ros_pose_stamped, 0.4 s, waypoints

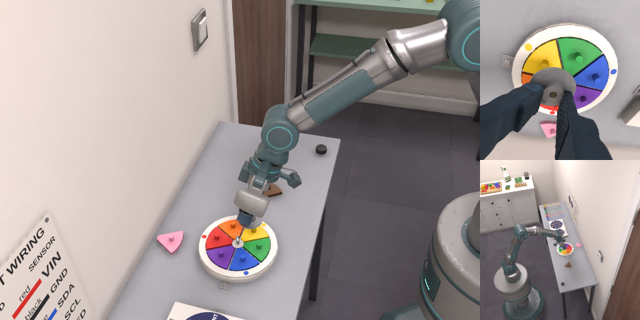R 619 92 97, 30 12 -94, 9 98 16, 22. Camera 466 822 910, 16 -74 -65, -98 -18 -4
pose: {position: {x: 0.6195, y: 0.0923, z: 0.0975}, orientation: {x: 0.055, y: 0.985, z: 0.071, w: 0.150}}
gripper: {position: 0.0216}

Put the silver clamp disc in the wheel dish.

pose: {position: {x: 0.6433, y: 0.1210, z: 0.0753}, orientation: {x: 0.034, y: 0.985, z: 0.081, w: 0.149}}
gripper: {position: 0.0000}
